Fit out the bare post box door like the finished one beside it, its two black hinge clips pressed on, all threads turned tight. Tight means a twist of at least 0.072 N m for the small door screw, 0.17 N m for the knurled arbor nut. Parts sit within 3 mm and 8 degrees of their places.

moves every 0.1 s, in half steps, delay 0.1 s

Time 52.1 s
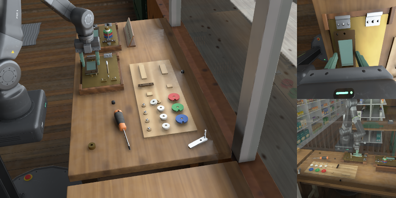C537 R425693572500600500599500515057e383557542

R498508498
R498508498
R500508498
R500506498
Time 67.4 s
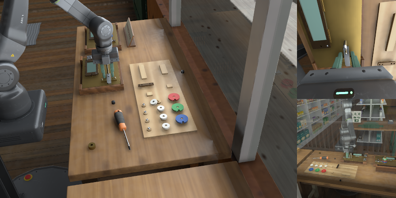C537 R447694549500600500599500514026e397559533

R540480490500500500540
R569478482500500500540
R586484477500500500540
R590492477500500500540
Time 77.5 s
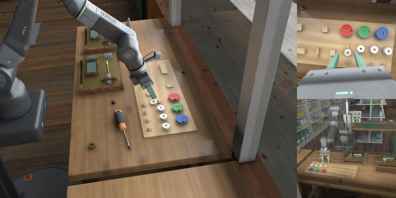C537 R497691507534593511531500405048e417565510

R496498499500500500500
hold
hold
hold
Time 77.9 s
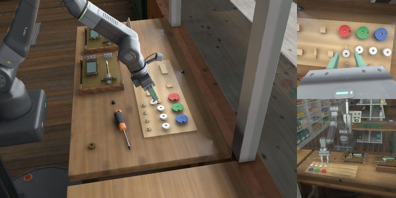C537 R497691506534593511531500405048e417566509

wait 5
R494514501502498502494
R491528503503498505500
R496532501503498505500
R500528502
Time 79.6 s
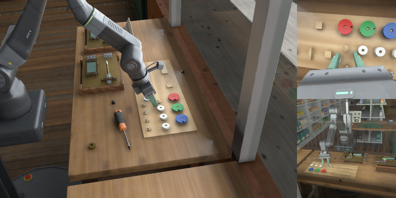C537 R497700507531594514533503406042e424571509

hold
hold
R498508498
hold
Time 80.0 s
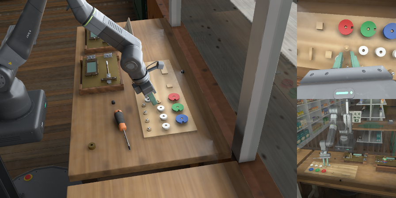C537 R497700507531594514533503406024e424571509

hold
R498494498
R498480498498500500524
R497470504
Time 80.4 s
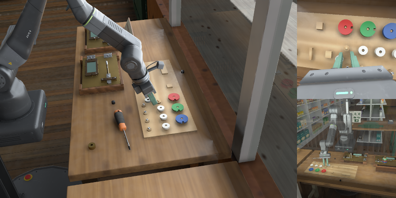C537 R497699507531594514533503405023e423570509

R493472509497492504500
R488482514488470514500
R485490518480448523500
R485496520476438527500
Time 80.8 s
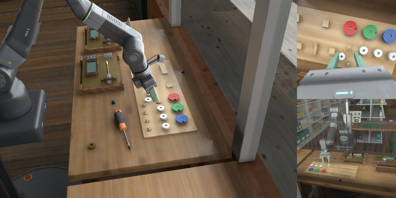C537 R496694509523597512546500411048e421568510

R483498518476438527500
R483500516483452522500
R488502512488468514500
R493502507493484507500
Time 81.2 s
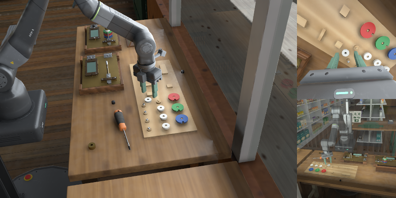C537 R493694513502600502577499437048e424572515

hold
R498498500
hold
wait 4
R495514495500500500494
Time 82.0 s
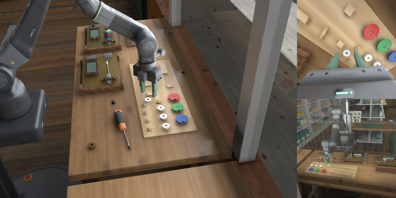C537 R492695513500600500580500440048e425572517

R491528491
R491530491
R495524495
R498518500
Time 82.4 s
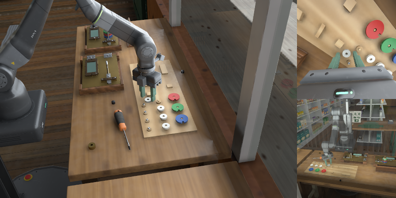C537 R491700512500600500580500440042e427574516

R500510500
hold
hold
R498498500500500500481
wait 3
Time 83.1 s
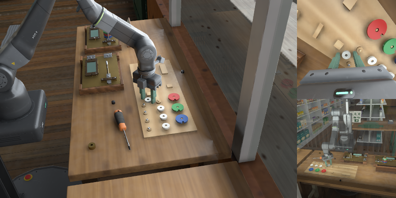C537 R491702512500600500580500440042e428576517

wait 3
R498500500500500500495
hold
hold
R498490500
R498478500
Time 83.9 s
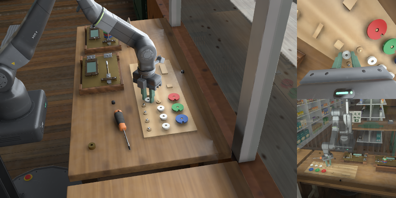C537 R491702512500600500580500440027e428576517

R496466501
R493454503
R484432514
R473412528500498500500
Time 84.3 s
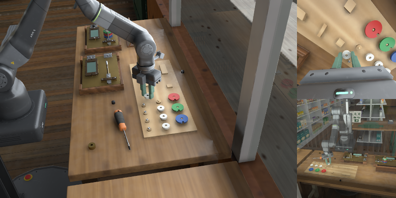C537 R491695512500600500580500440027e424572516

R455416546500484500500
R440434560500470500500
R431454570500460500500
R426470576502456502500
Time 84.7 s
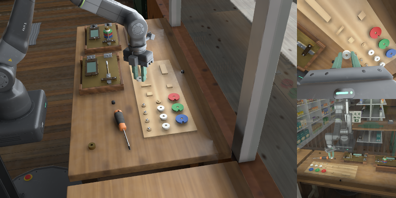C537 R482679521501600500586499450027e410562518

R425486578502456502500
R423494579500458500500
R421498579500458500500
R424500577502456500500
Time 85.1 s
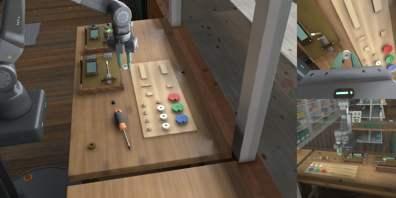C537 R466675538500600500598500480027e397556523

R426504576502456500500
R431508570500462500500
R447512555500478500500
R464516535
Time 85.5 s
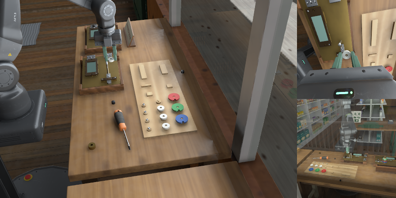C537 R451676555501600500599499511027e388554528

R481512515
R493504503
hold
hold
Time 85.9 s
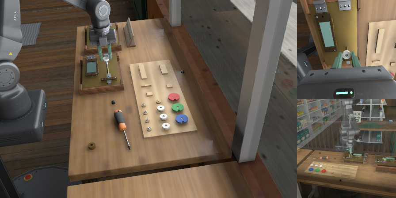C537 R446678560500600500599500514027e387554531

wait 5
R498500498
R498504498
R500508498
R500510500
R498510500
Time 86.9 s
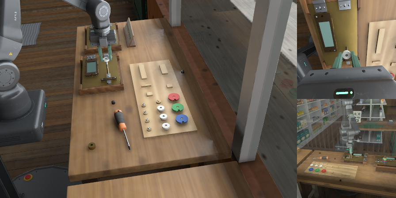C537 R446679560500600500599500514027e388554531

R498510498
R498510498
R498510498
R500510500
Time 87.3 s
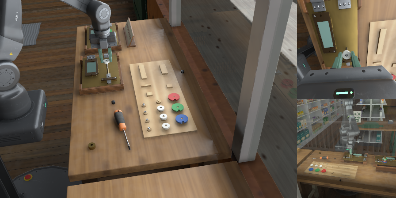C537 R446682560500600500599500514027e389555532

R500510500
R498510498
R498510498
R498510498
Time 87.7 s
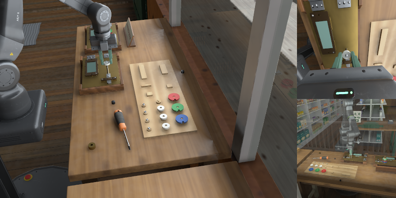C537 R446684560500600500599500514027e390556534

R498510500
R498510500
R498510498
R500510498
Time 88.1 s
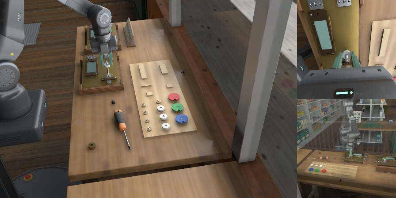C537 R446687560500600500599500514027e392557535

R500510498
R498510500
R498510500
R498510498
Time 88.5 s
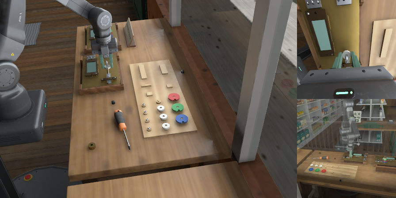C537 R446689560500600500599500514027e393558536

R498510498
R498510498
R500510500
R500510500
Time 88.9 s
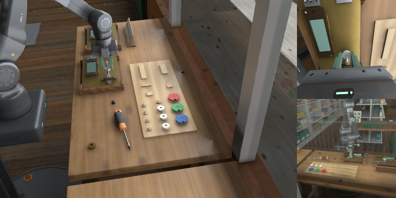C537 R446692560500600500599500514027e395559537

R498510498
R498510498
R498510500
R500510500
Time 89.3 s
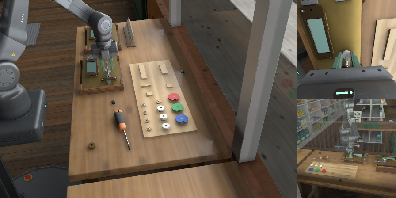C537 R446694560500600500599500514027e396560539

R500510498
R498506498
hold
hold
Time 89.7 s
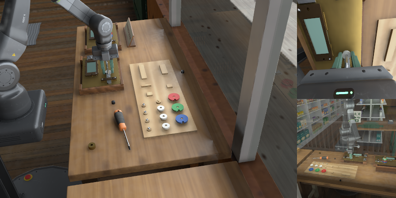C537 R446696560500600500599500514027e397561540

hold
hold
R498502498
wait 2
R498500498500500500510
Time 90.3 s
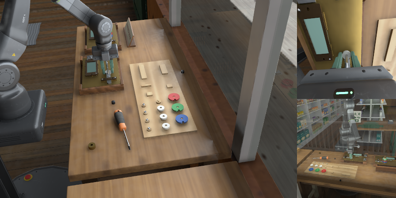C537 R446696560500600500599500514027e397561540

R498498498500500500509
hold
hold
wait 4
R498490498
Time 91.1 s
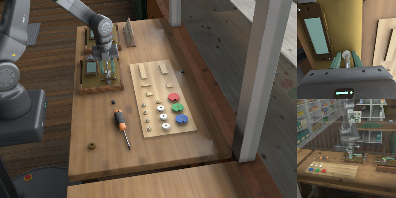C537 R446696560500600500599500514036e397561540

R498480498
R501470496
R508462489502500500532
R527452468
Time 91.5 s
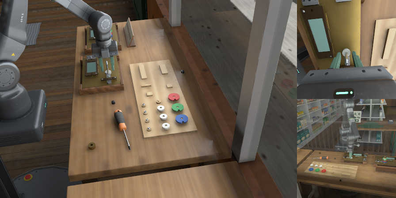C537 R446692559500600500599500514036e395559538

R551446447
R563458431
R570474426
R572488424498498500500
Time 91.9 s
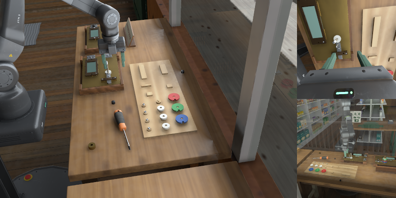C537 R457682547500600501599500514068e395557529

R572494424
R573496422
R573498422
R572498424500500498500
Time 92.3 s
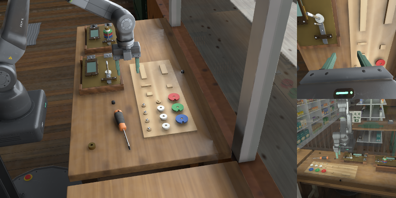C537 R474681531500600500599500515068e404560523

R570500424
R570500424
R570498424
R572498424
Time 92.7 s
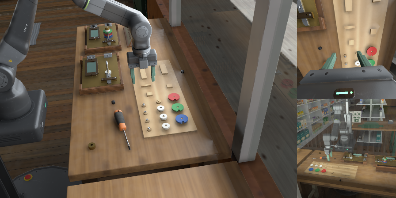C537 R490681515500600501599500515068e415565516

R572500424
R572502424498498500500
R570504424
R570508424
